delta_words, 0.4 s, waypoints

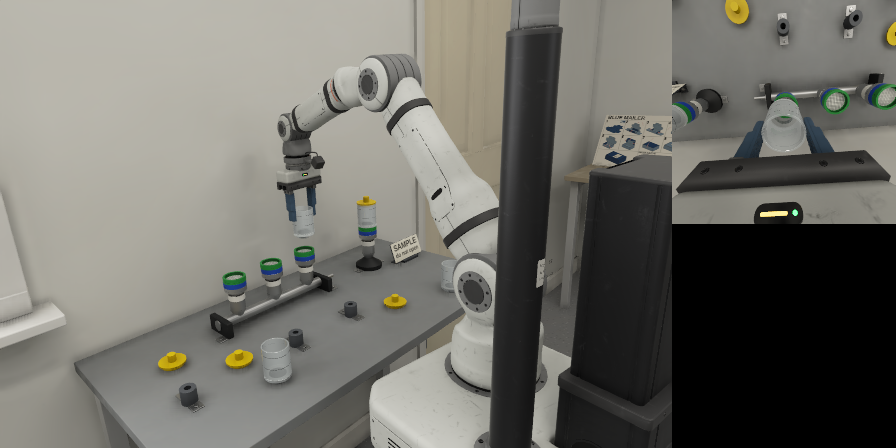R -109 354 1222, 1 100 0, -72 0 -70, 55. Base. Camera 585, -2 30 95, 100 6 0

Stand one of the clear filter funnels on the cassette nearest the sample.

R left 4 down 16 near 1 tipaway 0 close 3 B500500500
